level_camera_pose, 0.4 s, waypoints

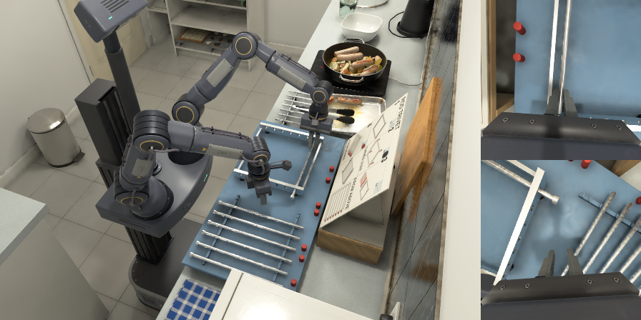R 26 1045 812, 7 100 1, 18 0 -98, 24. L 228 1067 1071, -8 98 -19, -92 0 38, 9. Base. Camera 1164, -3 73 69, 100 5 0
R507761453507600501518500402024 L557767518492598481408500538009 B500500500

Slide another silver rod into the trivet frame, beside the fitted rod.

R494762450507600498472500404024 L557767518492598481408500538000
